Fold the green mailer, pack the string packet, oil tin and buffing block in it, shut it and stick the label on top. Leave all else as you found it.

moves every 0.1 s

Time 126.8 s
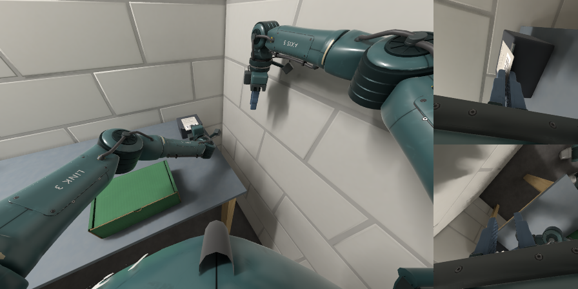C542 R535566378500600503488503401027e566518308 L470610403462517591507599485002e445560310 E500542

hold
L500501500
L501491499
L501479497
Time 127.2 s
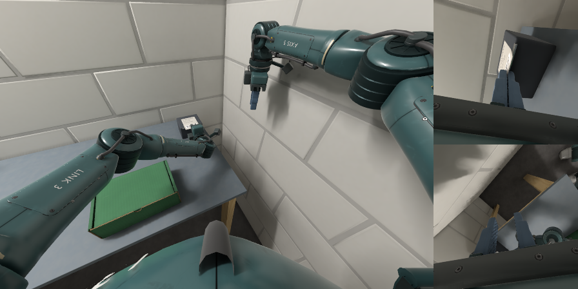C542 R535566378500600503488503401027e567518308 L470609403462517591507599485000e444558310 E500542

L502471495
L502469496500501500500
L508471492499506500500
L517472486500512500500
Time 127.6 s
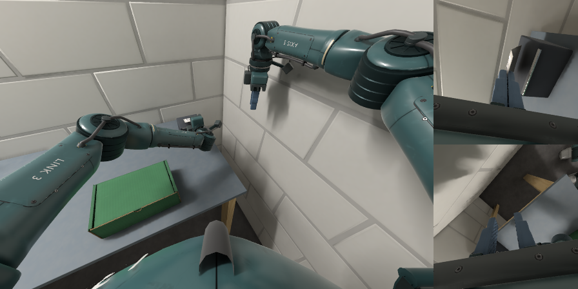C542 R535566378500600503488503401027e566518308 L472596401465518592506598484000e437549311 E500542

L528478477500515500500
L538485470500515500500e492483500
L542491468500513500500e503488501
L543495467500512500500e508491502
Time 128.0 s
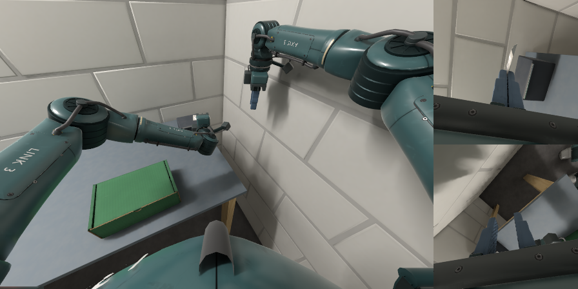C542 R535566378500600503488503401027e566517308 L486589389485518597503598483000e433542311 E500542

L544497467500512500500
L543498467500511500500
L543497467500511500500
L541496468501511500500e518498501
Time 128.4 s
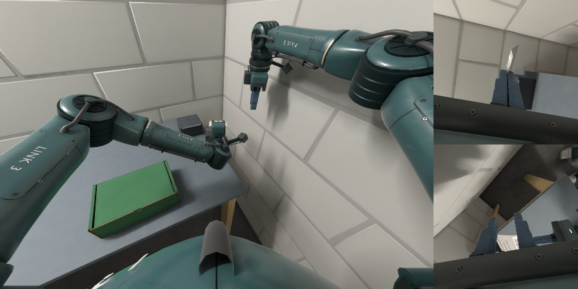C542 R535566378500600503488503401027e566518308 L502588377500518598500598482000e438541312 E500542

L534496473500510500500
L525497481500507500500
L513498490500504500500
hold
